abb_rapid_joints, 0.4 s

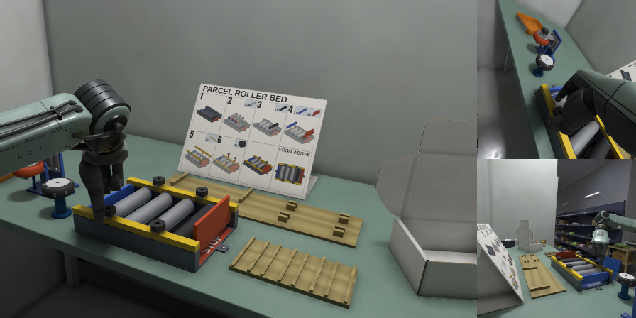R joints 11 -6 107 31 -81 -59, 474 43 906, 0 0 -100, 66 75 0, 26, tips 20 27 149, 19 91 150, 8 53 89, -13 48 80. Torso joints 802. Camera 15 -529 1283, 81 46 -35, 51 -86 6
MoveAbsJ [10.7,-6.4,107.3,31.4,-81.5,-58.6], vmax, fine, tool0;
g_MoveTo 25.5;
Set_thumb [19.8,27.1,148.5];
Set_index [18.8,90.6,150.3];
Set_middle [8.1,52.9,89.0];
Set_ring [-13.3,48.4,79.7];
Set_torso [802.3];

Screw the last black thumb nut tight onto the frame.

MoveAbsJ [11.4,-4.7,105.2,31.4,-80.9,-58.6], vmax, fine, tool0;
g_MoveTo 23.1;
Set_thumb [19.8,27.2,148.6];
Set_index [19.2,85.4,150.0];
Set_middle [8.0,52.9,89.1];
Set_ring [-13.3,48.4,79.8];
